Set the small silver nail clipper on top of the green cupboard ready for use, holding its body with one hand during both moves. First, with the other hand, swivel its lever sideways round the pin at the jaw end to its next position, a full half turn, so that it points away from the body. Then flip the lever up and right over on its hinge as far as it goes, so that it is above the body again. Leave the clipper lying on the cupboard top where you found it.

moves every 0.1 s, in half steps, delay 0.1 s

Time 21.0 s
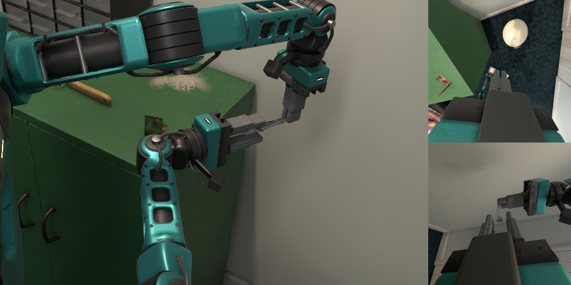C538 R538646452585500552500400500030e503651350 L555647463500600500556500417003e498584417

R472500478492492494500 L502500500500502500500
R478502478480492484470 L501500498500504500500
R487502479462492470500 L501502496500508500500
R493500479446490457500e544472469 L502500493500512500500
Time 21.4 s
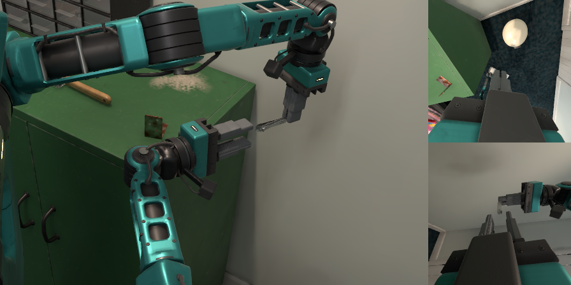C538 R533646446582498558487402516023e507652344 L556647463500600500553500415003e498584417

R499502480436490450500e550460469 L506500490500514500500
R501504479433490446500e548456470 L506500490500514500500
R499504480434490448500e543452473 L504500491500514500500
R500504482436490448500e539448476 L504500491500514500500
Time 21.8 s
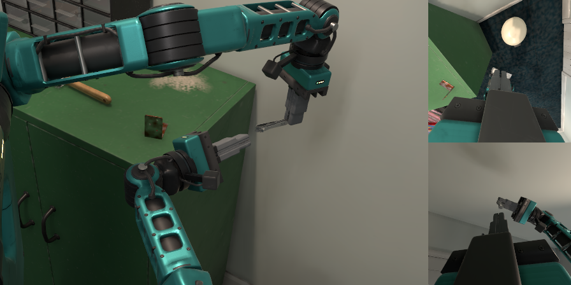C538 R532647441576497565450433555000e518642337 L557647461500600500544500410003e498584416

R502504481436490448500e537444481 L504500491500514500500
R504504483439490445500e533442482 L502500491500514500500
R509502487447488441500e529438485 L502498491500512500500
R513502493452484436500e524440488 L502498491500512500500
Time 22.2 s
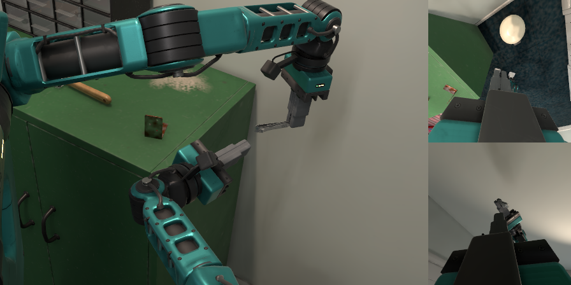C538 R533647438568496573427490568000e525629333 L557647459500600500534500406003e498584415

R520502497456482430500 L502500491500514500500
R523500501460482429500 L502500491500514500500
R521500501460480427500 L502500491500514500500
R519502502460480427500 L502500491500514500500
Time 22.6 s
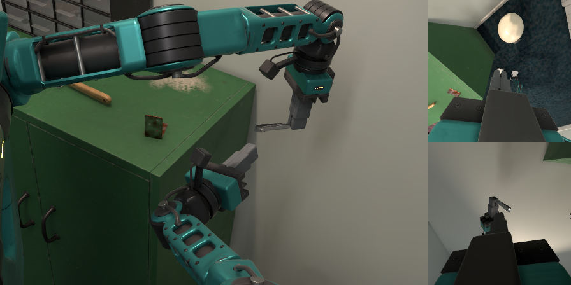C538 R537648438555487583428543554000e529617331 L558647457500600500525500403003e498584414

R520504499460480429500e508456490 L502500491500514502500
R520506499460478427500e509478471 L502500491499514502500
R520506499457478424500e510492465 L502500489498514500500
R521508503462476427500e507494469 L502500489500512500500
